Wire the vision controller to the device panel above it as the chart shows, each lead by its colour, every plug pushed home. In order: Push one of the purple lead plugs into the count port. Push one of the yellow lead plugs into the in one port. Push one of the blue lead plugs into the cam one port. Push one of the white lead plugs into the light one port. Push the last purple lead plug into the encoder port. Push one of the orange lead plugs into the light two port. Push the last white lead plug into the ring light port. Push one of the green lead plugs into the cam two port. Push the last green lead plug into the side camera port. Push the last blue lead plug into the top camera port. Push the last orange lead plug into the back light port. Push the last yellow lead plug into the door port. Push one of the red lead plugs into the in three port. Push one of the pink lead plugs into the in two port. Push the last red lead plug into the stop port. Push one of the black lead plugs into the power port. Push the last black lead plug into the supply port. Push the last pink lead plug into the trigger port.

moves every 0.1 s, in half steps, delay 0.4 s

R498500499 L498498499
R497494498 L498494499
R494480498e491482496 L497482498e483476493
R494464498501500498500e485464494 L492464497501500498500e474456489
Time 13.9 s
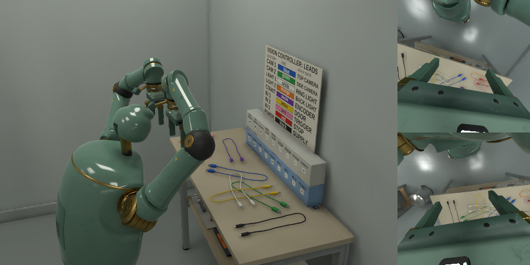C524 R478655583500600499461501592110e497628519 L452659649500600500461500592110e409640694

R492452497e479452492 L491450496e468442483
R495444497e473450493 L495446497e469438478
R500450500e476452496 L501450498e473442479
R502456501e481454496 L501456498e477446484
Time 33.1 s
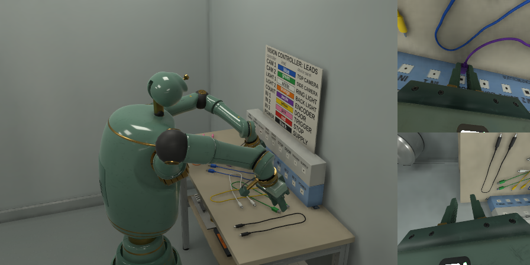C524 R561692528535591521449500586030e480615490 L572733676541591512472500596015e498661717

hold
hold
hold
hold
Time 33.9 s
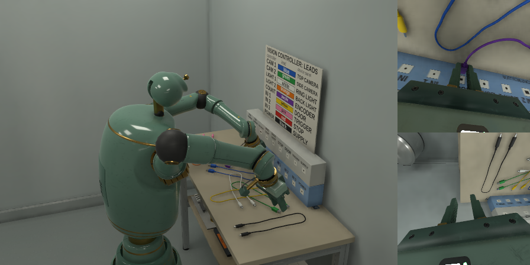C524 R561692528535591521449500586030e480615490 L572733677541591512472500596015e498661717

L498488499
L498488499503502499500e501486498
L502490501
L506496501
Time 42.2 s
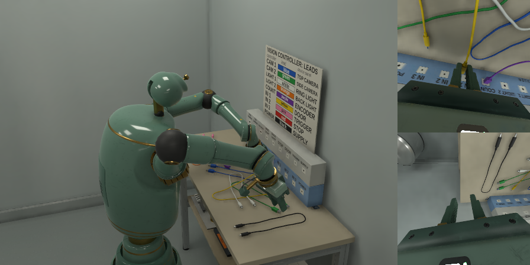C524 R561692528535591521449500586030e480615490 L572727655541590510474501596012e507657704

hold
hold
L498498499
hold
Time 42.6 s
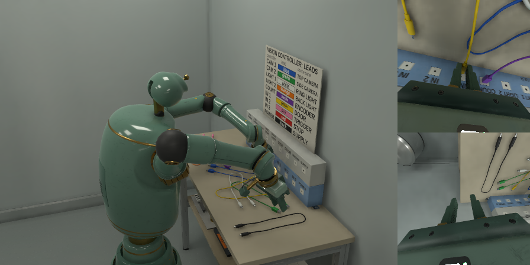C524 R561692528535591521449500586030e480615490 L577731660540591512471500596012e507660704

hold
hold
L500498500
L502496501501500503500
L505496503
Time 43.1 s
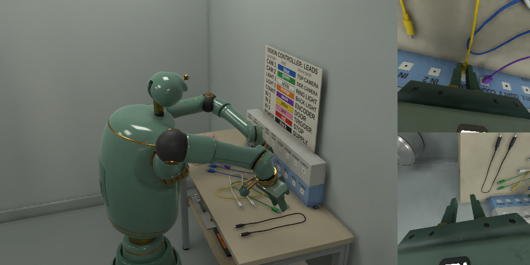C524 R561692528535591521449500586030e480615490 L577731660541591512471500596012e507660704

L507498503
L510500502
L510498502
L510498502
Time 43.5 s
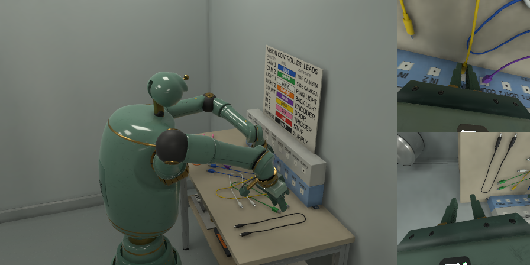C524 R561692528535591521449500586030e480615490 L578731660540591512471499596012e507660703

L509498504
L511498505
L512498503
L512498503
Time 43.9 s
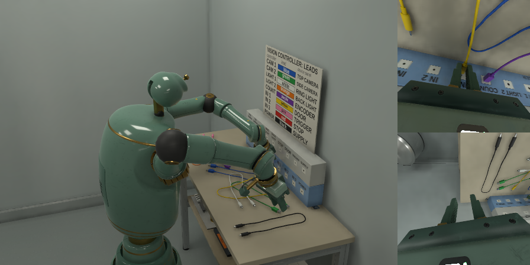C524 R561692528535591521449500586030e480615490 L580731661539591513471499596012e508661702

L514498504
L515498505
L519498507
L519498507
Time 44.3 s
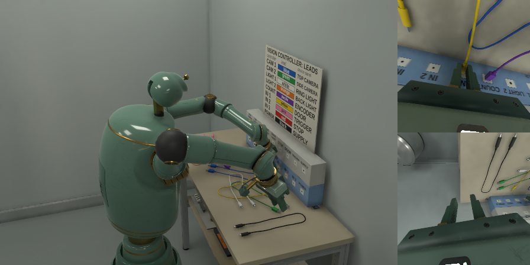C524 R561692528535591521449500586030e480615490 L582731661539591512471499596012e508662701

L500500500501500498500
hold
hold
hold
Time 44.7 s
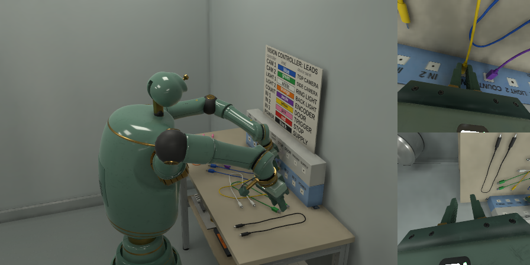C524 R561692528535591521449500586030e480615490 L583731662538592512471499596012e509662700

hold
hold
L500500500
hold
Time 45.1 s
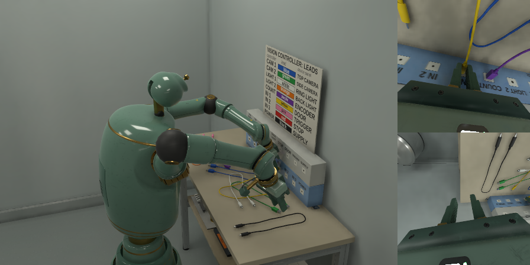C524 R561692528535591521449500586030e480615490 L583731662538592512471499596012e509662700

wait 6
L500498500500500500515
L500500500500500500514
hold
hold
L498498499
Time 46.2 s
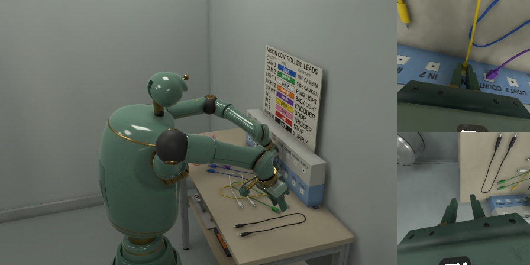C524 R561692528535591521449500586030e480615490 L583731662538591513471499596012e509662700

L494490499
L490480498
L481470498499506497500
L470464497499516497500
L463468505500532500500
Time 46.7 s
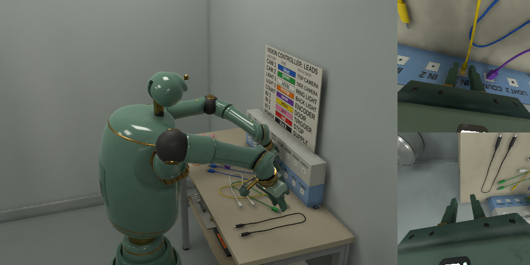C524 R561692528535591521449500586030e480615490 L583731662538592513471499596026e509662700

L459482512500550500504
L459494516500560500500
L458500520500566500497
L458504520500568500500
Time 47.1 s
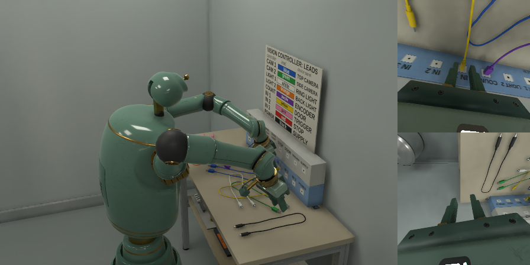C524 R561692528535591521449500586030e480615490 L579725661540591510477500597026e506658705

L458504520500568500500
L458504520500568500500
L458502518498568499500
L458502520500568500500
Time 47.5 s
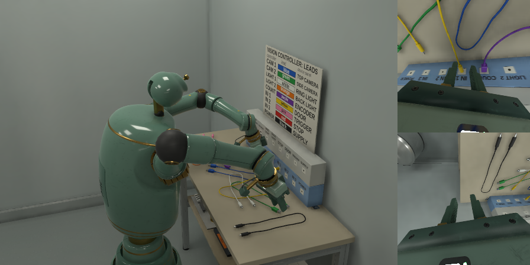C524 R561692528535591521449500586030e480615490 L570723664541591493519499598027e497661718

L458504520500570500505
L458504518499570502500
L458502518500568500497e487506509
L458502520500568500500
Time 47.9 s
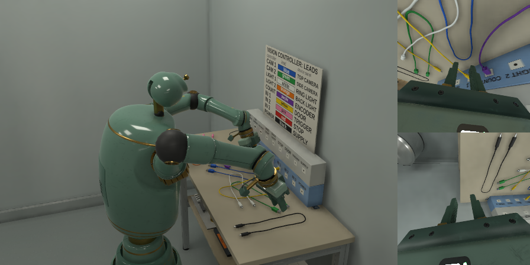C524 R561692528535591521449500586030e480615490 L561724668532591473565499576027e487666728

L458502520500568500500
L458504518500568500500
L458504518500568500500
L456504519502570501500
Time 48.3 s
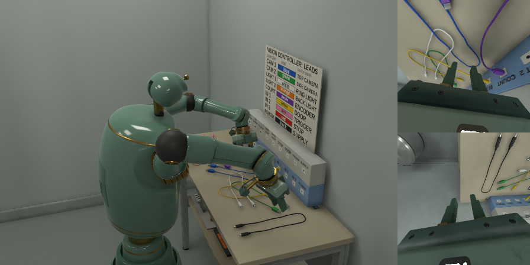C524 R561692528535591521449500586030e480615490 L553725672516591461592500539032e482669731

L458502520502570501505
L458502518500568500500
L458504518502568501497
L458504520502568501500
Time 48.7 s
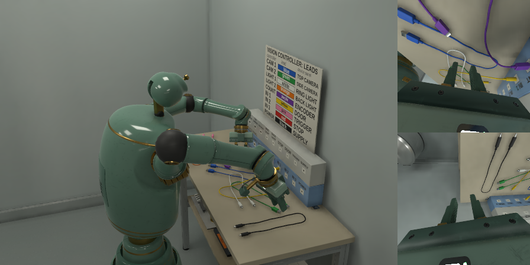C524 R561692528535591521449500586030e480615490 L543725677493591458598499482028e481671732

L458504520502568501500
L458504520502568501500e506492496
L458502518502568501500
L458502518502568501500
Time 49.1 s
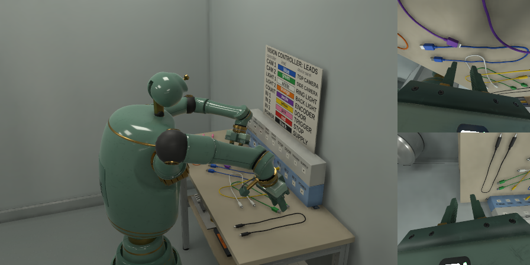C524 R561692528535591521449500586030e480615490 L533726681473591467576499435030e483672730

L458504520502568501504
L458504520501568503500
L458506518501566503497
L464514516502556501500
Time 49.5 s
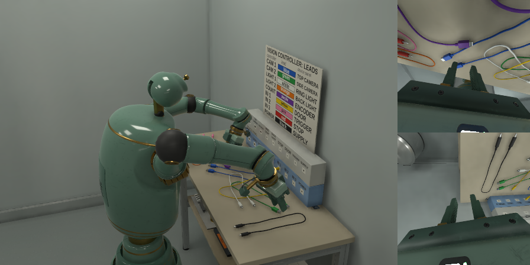C524 R561692528535591521449500586030e480615490 L525727685461591483540500408031e484671730

L474526512500542500500
L483532508500524500500
L492530503500510500500
L497520501
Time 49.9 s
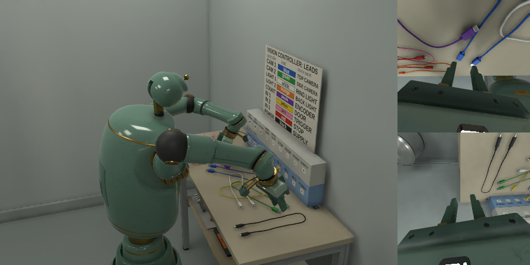C524 R561692528535591521449500586030e480615490 L515728690458590508482500402033e482671731

L500508500
hold
hold
hold
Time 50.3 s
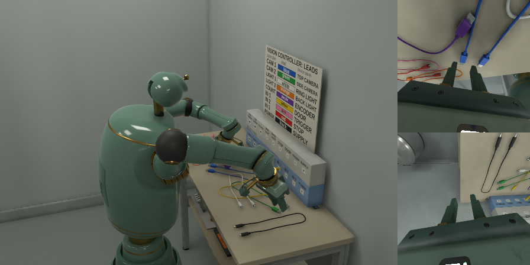C524 R561692528535591521449500586030e480615490 L511734692460590517462500408031e480676731

L502508501
L504516502500500500503
L504522502
L504526502499500497496
L502522501
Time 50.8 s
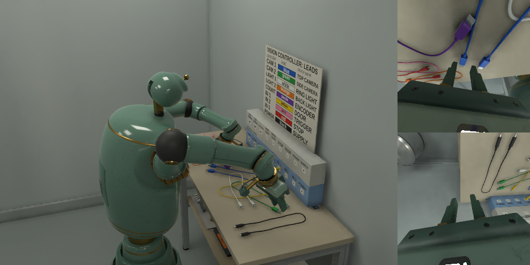C524 R561692528535591521449500586030e480615490 L511735692460590517462500408031e480677731

L500514500
hold
hold
L500504500500500500470
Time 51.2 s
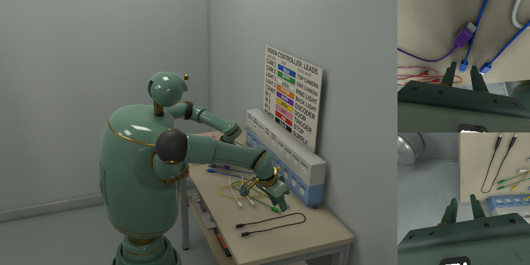C524 R561692528535591521449500586030e480615490 L512740692461590516462500408034e480681730

hold
hold
hold
hold
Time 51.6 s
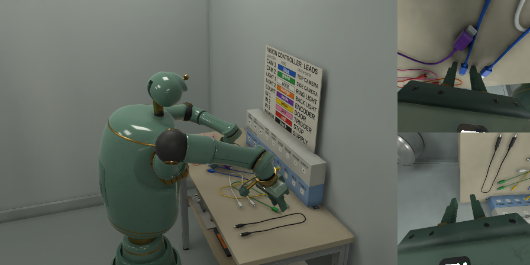C524 R561692528535591521449500586030e480615490 L512741692461591516462500408030e480682730

hold
L503490499
L505474498500498500500
L507456499500490500500
L509444500500478500500
L510448502500458500500
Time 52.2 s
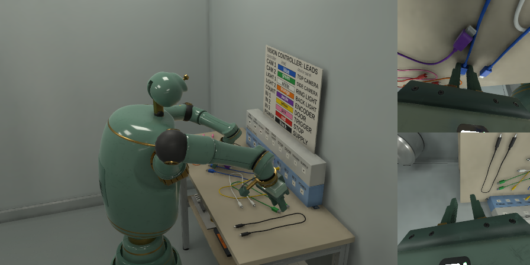C524 R561692528535591521449500586030e480615490 L512741692461591516462500408015e480682730

L511458505499442502500
L512464508499434502500
L510468507500430500500
L510468507500428500500
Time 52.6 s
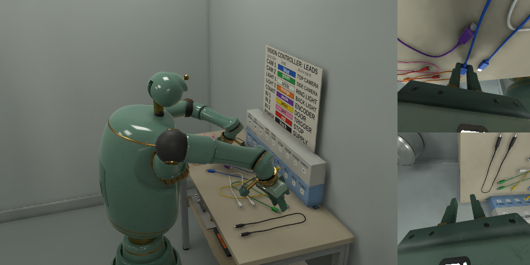C524 R561692528535591521449500586030e480615490 L514733692460591513470500405015e481675731

L509468509500428500500
L509468509500430500500
L509468509500430500500
L509468509500430500500
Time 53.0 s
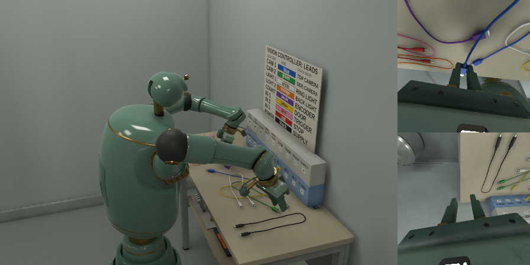C524 R561692528535591521449500586030e480615490 L517725693458591493518500402015e477669734

L509468509498430499500
L509470509498430499500
L509470509499428502500
L511468510499428502500
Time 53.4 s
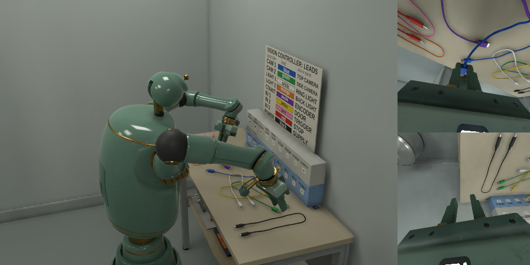C524 R561692528535591521449500586030e480615490 L519718695468591472566501425015e470665738

L511468510500430500500
L511474514500430500500
L510482520500430500500
L511490529500430500500
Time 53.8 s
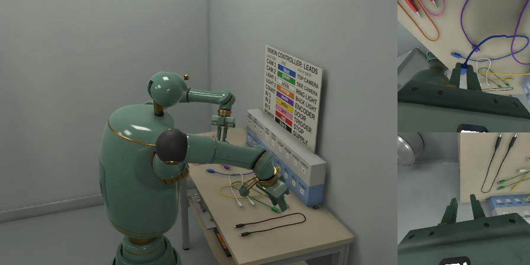C524 R561692528535591521449500586030e480615490 L521711697487591460596500471015e459663742

L514496537500430500500
L514500542500428500500
L514502542500428500500
L514502542500430500500
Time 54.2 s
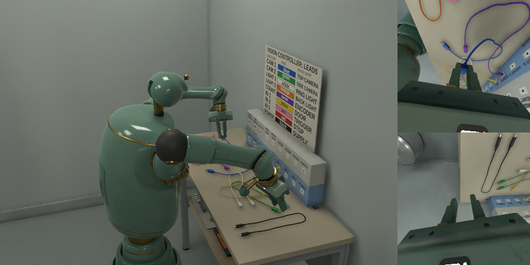C524 R561692528535591521449500586030e480615490 L524706700507591458598501518015e449661744

L514502542500430500500
L517508548500428500500
L523518555500430500500
L539536569500434500500e515498500
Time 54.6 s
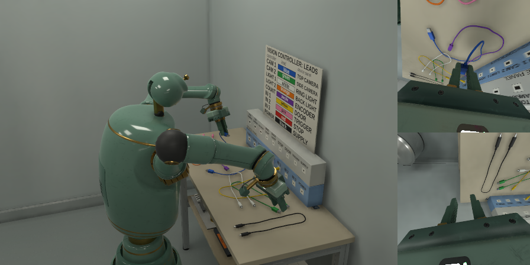C524 R561692528535591521449500586030e480615490 L527706709530591470570501572015e441661745

L552554582500436500500
L561566588503442499500
L562572584503450499500
L558566565501466498500
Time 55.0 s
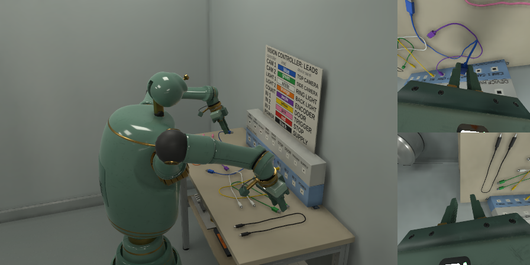C524 R561692528535591521449500586030e480615490 L531708720541591489523501597015e439662745

L550556543501480498500
L537538524
L523524508
L510510502
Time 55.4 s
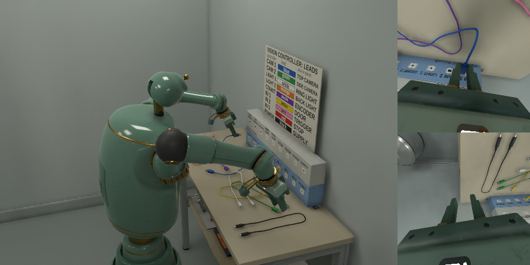C524 R561692528535591521449500586030e480614490 L544722738541591508480501598015e450664744

hold
hold
hold
hold
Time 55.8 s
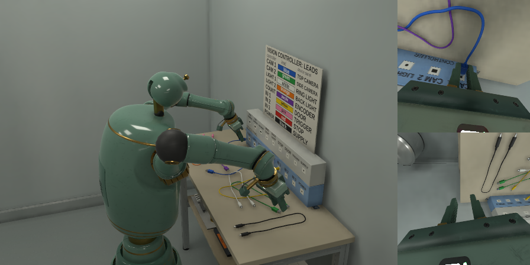C524 R561692528535591521449500586030e480614490 L552731744541591512471501596015e459667742

hold
L500500500
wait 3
L498498499502498501500
L501496498504498500500
L504496500
L506498501
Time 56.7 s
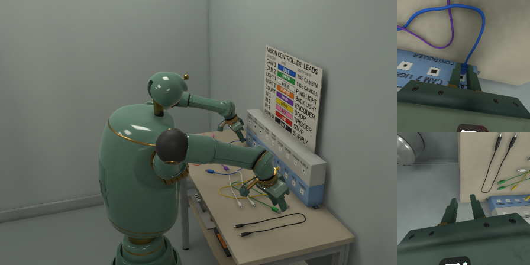C524 R561692528535591521449500586030e480615490 L553732744541590512472501596015e459667742

L507498503
L509498504
L510498502
L510498502
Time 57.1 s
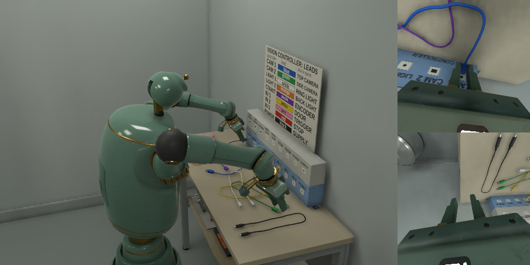C524 R561692528535591521449500586030e480615490 L553731744541590514471499596015e460667742

L510500502
L512500503
L512500503
L512500503
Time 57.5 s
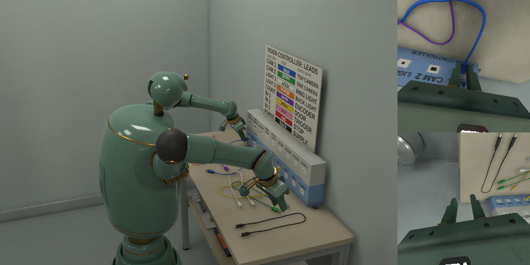C524 R561692528535591521449500586030e480614490 L555731745541590514471499596015e462667741

L515500505
L517500506
L517500506
L502500501501500498500
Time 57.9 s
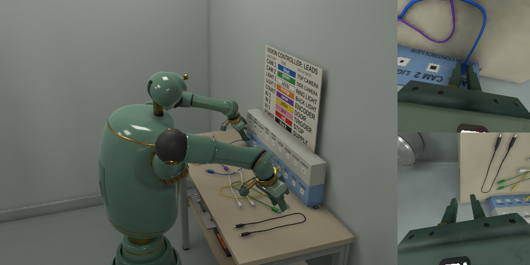C524 R561692528535591521449500586030e480614490 L557731745540591513471499596015e464668740

hold
hold
hold
hold
